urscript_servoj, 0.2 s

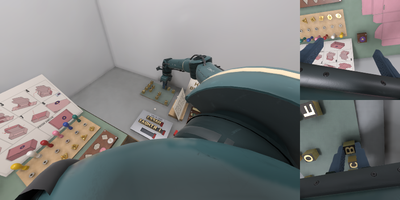R joints 66 53 -93 37 -80 65 -37, 491 -567 31, 0 0 -100, 32 -95 0, 23. L joints -28 123 35 93 119 -91 21, 433 392 400, 0 0 -100, 0 100 0, 110. Torso joints 468. Base. Head -41 49. Camera 88 -51 593, 49 -43 -75, -66 -75 0
servoj([1.1591, 0.9222, -1.6294, 0.6384, -1.3946, 1.1399, -0.6441]) # right
rq_move(201) # right
servoj([-0.4809, 2.1435, 0.6093, 1.6292, 2.0738, -1.5895, 0.3679]) # left
rq_move(0) # left
set_torso([0.468])
set_base([0.000, 0.000, 0.0000])
set_head([-0.7162, 0.8556])

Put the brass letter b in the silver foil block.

servoj([1.2332, 1.0101, -1.6423, 0.7959, -1.4393, 1.1876, -0.5621]) # right
rq_move(255) # right
servoj([-0.4785, 2.1412, 0.6086, 1.6312, 2.0728, -1.5903, 0.3683]) # left
